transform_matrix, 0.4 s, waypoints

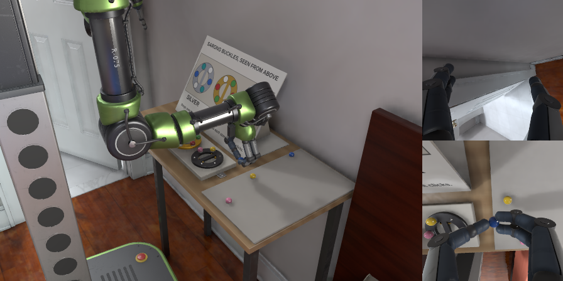R 410 -165 55, 0 -1 -100, 16 -99 1, 9, tips 0 -13 129, 12 12 130, -12 12 130. L 451 762 259, 41 63 -66, -16 -66 -73, 126, tips 0 75 145, 12 -74 147, -12 -74 147. Base. Camera -102 -991 749, 38 75 -54, 89 -45 -1
right matrix: 0.986 0.164 0.004 0.410 0.164 -0.986 -0.008 -0.165 0.002 0.009 -1.000 0.055; gripper: 0.009; thumb: 0.000 -0.013 0.129; index: 0.012 0.012 0.130; middle: -0.012 0.012 0.130
left matrix: 0.895 -0.162 0.415 0.451 -0.410 -0.664 0.626 0.762 0.174 -0.730 -0.660 0.259; gripper: 0.126; thumb: 0.000 0.075 0.145; index: 0.012 -0.074 0.147; middle: -0.012 -0.074 0.147
base: 0.000 0.000 0.000

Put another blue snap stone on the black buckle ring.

right matrix: 0.959 0.284 0.001 0.338 0.284 -0.959 0.003 -0.076 0.002 -0.003 -1.000 0.056; gripper: 0.005; thumb: 0.000 -0.011 0.128; index: 0.012 0.011 0.129; middle: -0.012 0.011 0.129
left matrix: 0.895 -0.162 0.415 0.452 -0.410 -0.663 0.627 0.762 0.174 -0.731 -0.660 0.259
